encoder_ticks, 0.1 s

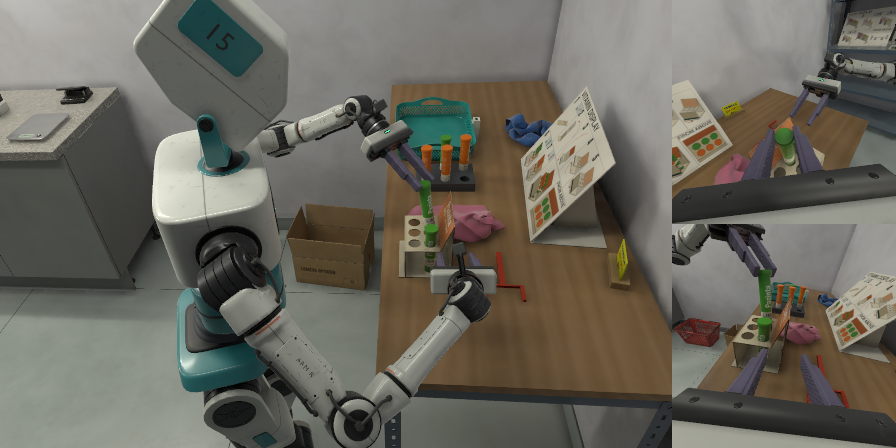R joints 31 38 -28 97 -87 59 -50, 538 -79 123, 30 85 -42, 95 -33 2, 60. L joints 44 47 -30 113 -91 62 -20, 518 90 236, 39 -79 -47, -90 -44 0, 32. Torso joints 387. Base. Camera 120 -895 966, 14 77 -63, 97 -23 -8
2405,2475,1729,3155,1058,2722,1481,60,2546,2583,1708,3329,1008,2748,1819,32,387,0,0,2048

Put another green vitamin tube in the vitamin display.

2405,2475,1729,3155,1058,2722,1481,60,2533,2590,1713,3327,1020,2746,1805,22,387,0,0,2048
